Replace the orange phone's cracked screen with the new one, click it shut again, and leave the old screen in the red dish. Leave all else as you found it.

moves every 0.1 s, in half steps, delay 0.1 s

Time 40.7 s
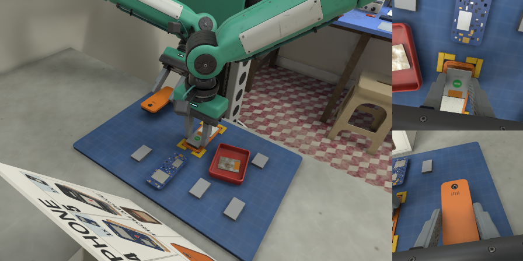C542 R486601397455559433417500556047e425534446 L509608364499600498417500556035e589506373

L499504503
L499502503
hold
hold
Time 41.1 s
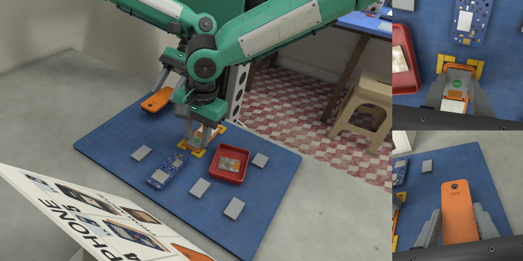C542 R485601397455559433417500556047e425534446 L509609364499600498417500556035e588506372

hold
L499498503499498498515
L499498503499498498510
L499498503498500501500
hold
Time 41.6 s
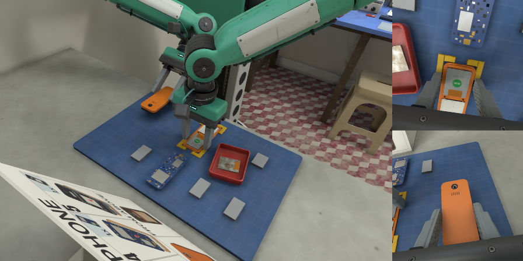C542 R485601397455559433417500556047e425534446 L509609364499600497417501555045e588506373

hold
hold
L499490503500500500507
L498482501
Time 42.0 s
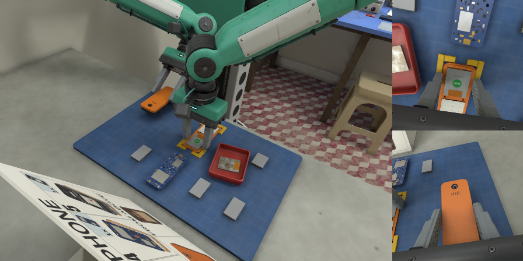C542 R485601397455559433417500556047e425534446 L509609364499600497417500555052e589506373

L492470488493500504500
L482464473485500510500
L472472461478500514500
L465484451473500518500e494500499
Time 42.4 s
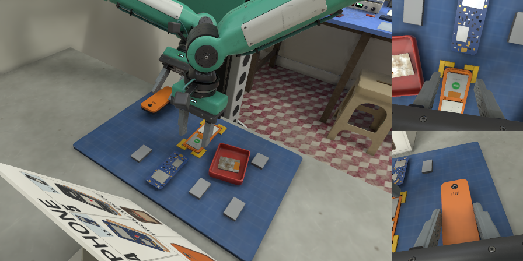C542 R486601397455559433417500556047e425534446 L505603358492599488417500555052e590503375

L462492446470502520500e504522488
L461496444468500521500e502528484
L465498447470500520500e492518488
L466500453472500519500e486512490
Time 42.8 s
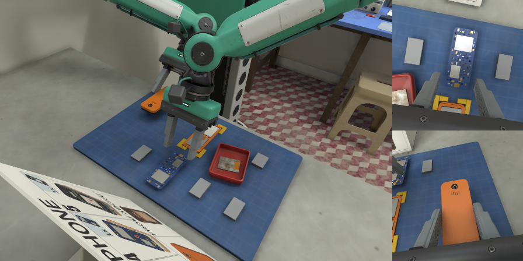C542 R486601397455559433417500556047e425534446 L497602346478592467417500556052e590507373

L472506465478500514500
L480512477485500510500
L491508489492500505500
L497502499
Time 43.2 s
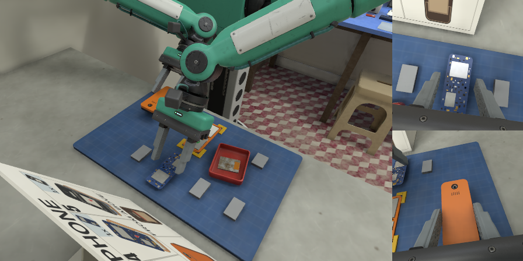C542 R485601397455559433417500556047e425534446 L493604340471585456417500555052e587509371

hold
hold
L499504503
L501510504498500501500
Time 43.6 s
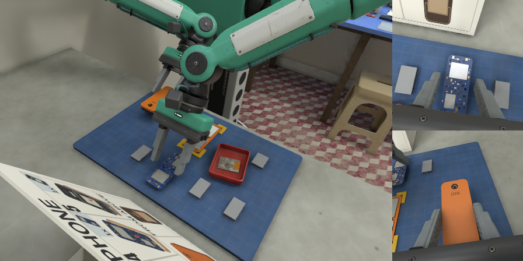C542 R486601397455559433417500556047e425534446 L493605340471585456417500556052e587509371

L501512504
L499510503
L499506503
hold
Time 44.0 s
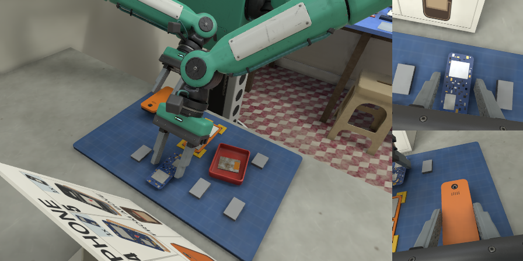C542 R485601397455559433417500556047e425534446 L493608340470585456417500556052e587511370

hold
hold
L499498503500500500485
hold
hold
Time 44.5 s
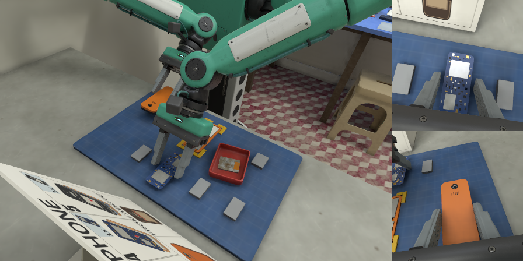C542 R485601397455559433417500556047e425534446 L493608340470585456417500556041e587511370

hold
hold
L499498503500500500494
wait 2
L499490503
L501480504
L512474518
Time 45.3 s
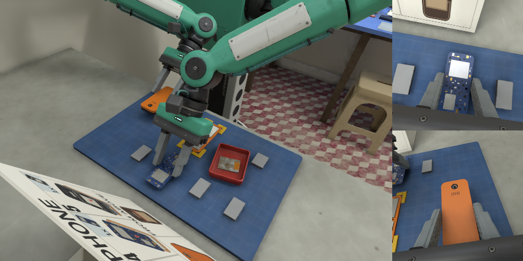C542 R485601397455559433417500556047e425534446 L493606340470585456417500555042e587510370

L523472535
L534476552
L543486565
L547494575
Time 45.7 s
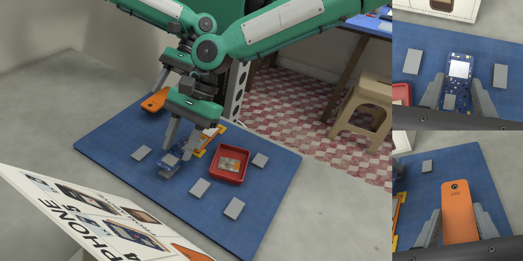C542 R486601397455559433417500556047e425534446 L500601350470585456417500556042e596508374

L549500575
L545506568
L538512561
L526520543
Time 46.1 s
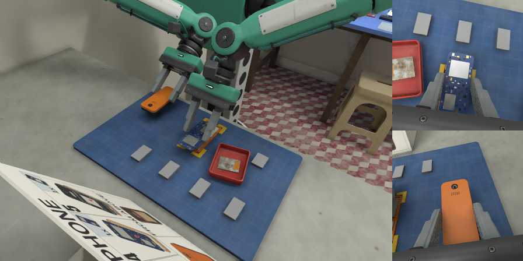C542 R486601397455559433417500556047e425534446 L510603365470585456417500556042e605510376

L515522526
L506514513
hold
L499498503
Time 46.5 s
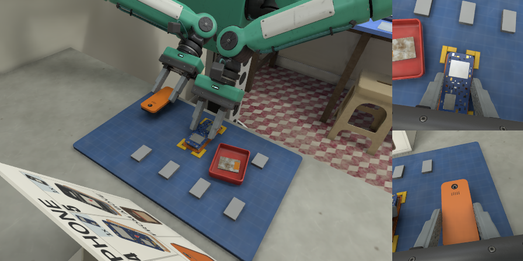C542 R485601397455559433417500556047e425534446 L512606368470585456417500556042e605512375

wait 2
L499502503
L499506503498498501500
L499508503
L499506503
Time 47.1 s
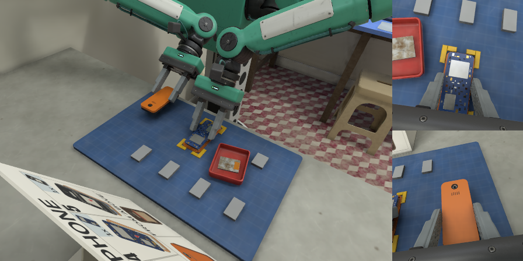C542 R486601397455559433417500556047e425534446 L512608368470584455416500555042e604513374

L499504503
L499500503
hold
hold
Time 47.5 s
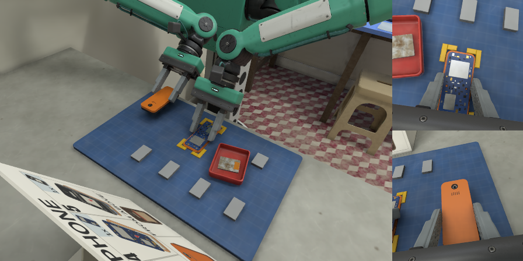C542 R486601397455559433417500556047e425534446 L512608368470584455416500555042e604513374

L499500503500500500514
L499500503500500500508
hold
hold
hold
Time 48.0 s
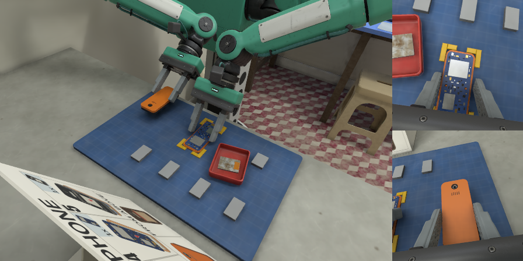C542 R486601397455559433417500556047e425534446 L512609368470584455416500555050e604513374

L499496503
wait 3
R513498491 L503480501
R529498479 L507460496
R550496463498500501500 L523450480497500502500
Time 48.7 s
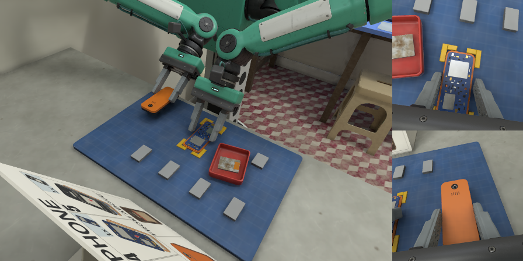C542 R487601395455559433417500556047e428535444 L512606368470584455416500555050e607511376

R564496448 L540450459494500502500
R575496439 L560456442492500503500
R576498438e581510473 L569464433490500507500
R572500443 L569470431490500507500
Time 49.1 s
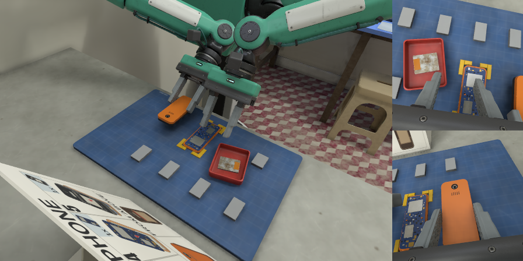C542 R502601383454559433417500556047e443537438 L522596358468582452417500555050e630521385

R562504449497500499500e563540480 L567474434489500505500
R542514465e532584484 L551480450492500503500
R521520481e508606490 L533486466494500502500
R506514494e498572497 L516490485
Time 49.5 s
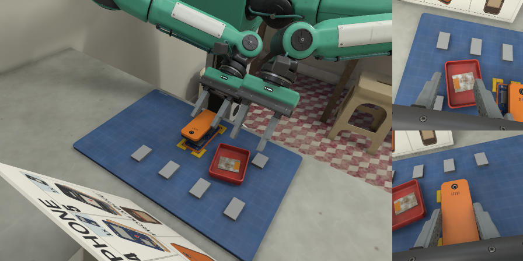C542 R514604373454559433418500557047e451552435 L535592345464577448417499556050e645546393

R500504500e500528500
hold
hold
hold
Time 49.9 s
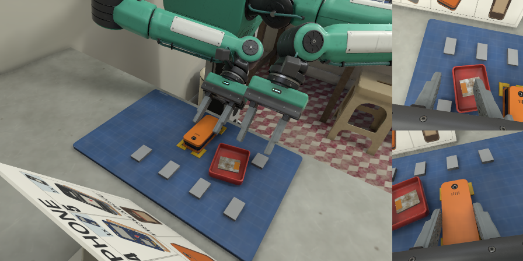C542 R514605372454558433418501557047e451556435 L536591344464577447417500556050e646548393

hold
hold
R499504503e504514499 L499498503
R501510504501502502500e504520499
R499510503e503522501
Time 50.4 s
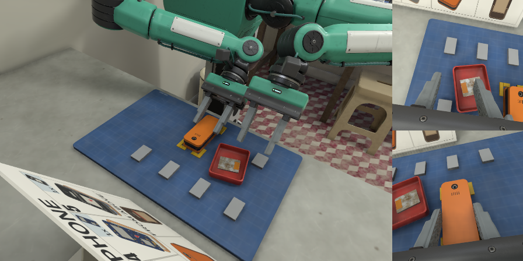C542 R514606372454558433418500557047e451558434 L536591343464577447417500556050e646548393

R499508503500500500500
R499508503
R499510503
hold
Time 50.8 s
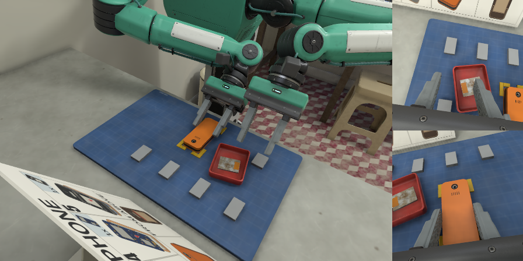C542 R514608372454558433418500557048e451560435 L536591344464577447417500556050e646548393

hold
R499504503
R499500503
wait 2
R499498503500500500500
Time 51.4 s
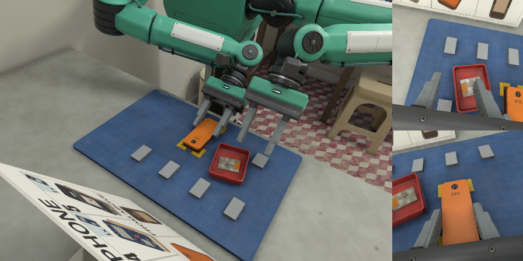C542 R514608372454558433418500557047e451560435 L536591343464577447417500556050e646548393

hold
hold
hold
R499498503500500500518
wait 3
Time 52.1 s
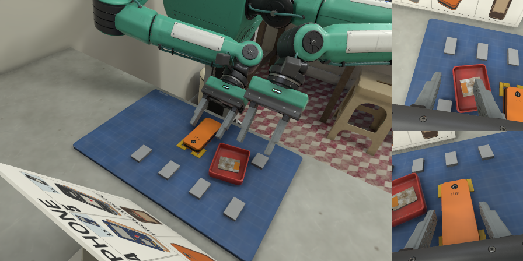C542 R514608372454558433418500557065e451560435 L536591343464577447417500556050e646548393

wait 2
R499480503
R500460507502500499500e499464498
R498444518507500496500e489440502
R492434532512500492500e480430506
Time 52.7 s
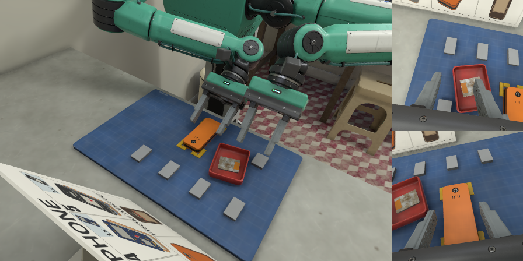C542 R514602373454559434418500557065e450552435 L536591343464577447417500556050e646548393

R488428547516500487500e467426512
R486432555519498485500e466420518 L499498503
R489446548517498489500e476426518
R494464535513500491500e484444515
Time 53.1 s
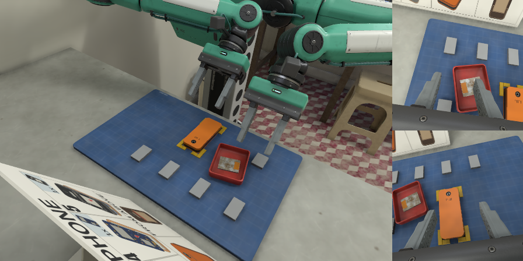C542 R511587383461571441417501556065e443535438 L536591343464577447417500556050e646548393

R496482519e494468509
hold
hold
hold
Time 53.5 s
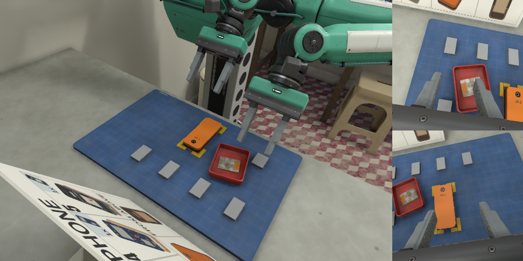C542 R511584386463574444417501556065e442531440 L536591343464577447417500556050e646548393

hold
hold
hold
hold
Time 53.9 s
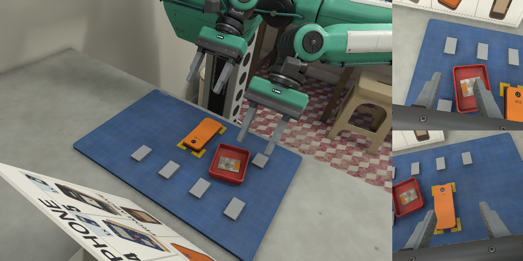C542 R511584386463574444417501556065e442531440 L536591343464577447417500556050e646548393

hold
hold
hold
hold
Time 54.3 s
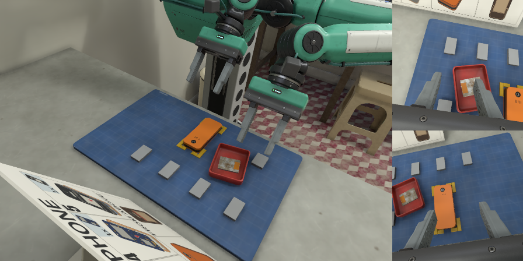C542 R511584386463574444417501556065e442531440 L536591343464577447417500556050e646548393

done
